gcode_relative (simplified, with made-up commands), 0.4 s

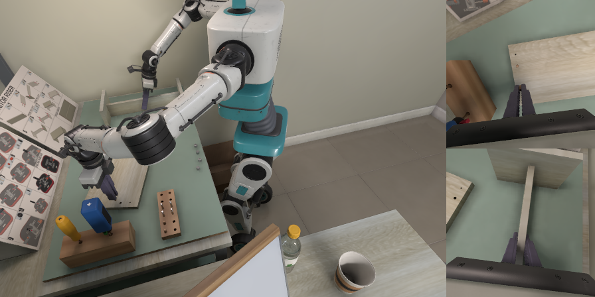R 596 -104 799, 30 17 -94, 50 -87 0, 16. L 413 466 838, 0 0 -100, 25 -97 0, 6. Base. Camera -105 863 1534, 20 -69 -69, -97 -25 -4

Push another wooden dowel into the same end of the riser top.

T1 G91 G1 X0.0 Y0.0 Z0.0 A0.0 B0.0 C0.0 S0.0
T2 G91 G1 X-1.7 Y-0.6 Z-1.3 A0.0 B0.0 C0.0 S0.1
